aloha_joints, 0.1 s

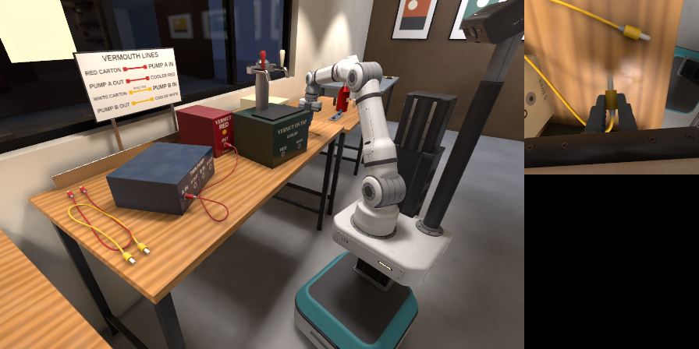R joints 114 27 78 4 75 46, -161 -539 90, 7 -3 -100, -32 95 -5, 15. Torso joints 310. Base. Camera 866 286 507, -57 -66 -49, -76 65 0
[1.989, 0.467, 1.362, 0.078, 1.311, 0.810, 0.13, 0.310, 0.000, 0.000, 0.000]

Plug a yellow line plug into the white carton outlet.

[1.987, 0.449, 1.402, 0.112, 1.241, 0.551, 0.00, 0.310, 0.000, 0.000, 0.000]
